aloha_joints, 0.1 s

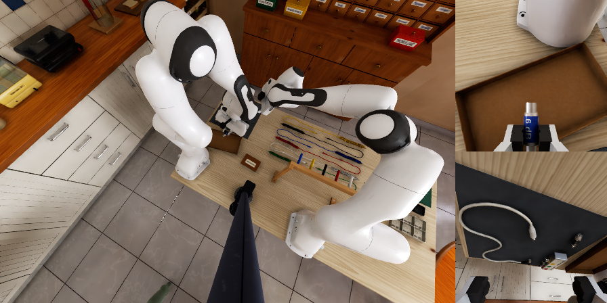R joints 10 51 43 95 -9 36 -70, 516 189 120, -20 41 -89, -90 -44 0, 80. L joints -10 2 28 162 8 55 5, 261 272 83, -63 8 -78, 12 99 0, 13. Camera -112 30 886, 31 20 -93, 53 -85 0
[-0.167, 0.037, 0.488, 2.828, 0.137, 0.957, 0.085, 0.16, 0.180, 0.888, 0.745, 1.666, -0.162, 0.632, -1.224, 1.00]

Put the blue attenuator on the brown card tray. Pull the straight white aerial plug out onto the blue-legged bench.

[-0.099, 0.054, 0.543, 2.873, 0.024, 0.903, 0.053, 0.00, 0.180, 0.888, 0.745, 1.666, -0.162, 0.631, -1.224, 1.00]
